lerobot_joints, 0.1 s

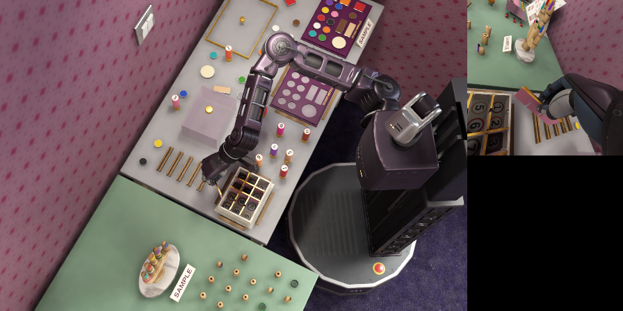R joints 104 28 -111 103 -117 49 -113, 543 5 112, 2 6 -100, 91 41 4, 0, tips 13 33 104, 20 45 105, 5 44 105, -9 34 48, -18 34 43. Torso joints 547. Base. Camera 540 567 1801, -3 -35 -94, -100 5 2
{"j1.pos": 104.1, "j2.pos": 28.2, "j3.pos": -111.5, "j4.pos": 103.5, "j5.pos": -117.3, "j6.pos": 48.8, "j7.pos": -113.0, "grip.pos": 0, "thumb_x.pos": 12.8, "thumb_y.pos": 33.4, "thumb_z.pos": 103.7, "index_x.pos": 20.1, "index_y.pos": 44.8, "index_z.pos": 104.9, "middle_x.pos": 5.3, "middle_y.pos": 43.9, "middle_z.pos": 105.3, "ring_x.pos": -8.6, "ring_y.pos": 34.3, "ring_z.pos": 47.7, "little_x.pos": -18.1, "little_y.pos": 34.5, "little_z.pos": 43.1, "t1.pos": 546.9, "forward.pos": 0.0, "left.pos": 0.0, "turn_left.pos": 0.0}

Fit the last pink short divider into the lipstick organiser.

{"j1.pos": 104.2, "j2.pos": 28.5, "j3.pos": -111.2, "j4.pos": 105.8, "j5.pos": -113.9, "j6.pos": 44.2, "j7.pos": -121.5, "grip.pos": 0, "thumb_x.pos": 14.4, "thumb_y.pos": 46.4, "thumb_z.pos": 98.8, "index_x.pos": 18.7, "index_y.pos": 39.0, "index_z.pos": 102.7, "middle_x.pos": 5.1, "middle_y.pos": 37.3, "middle_z.pos": 101.5, "ring_x.pos": -8.8, "ring_y.pos": 34.4, "ring_z.pos": 47.6, "little_x.pos": -18.1, "little_y.pos": 35.5, "little_z.pos": 43.1, "t1.pos": 546.9, "forward.pos": 0.1, "left.pos": 0.0, "turn_left.pos": 0.0}
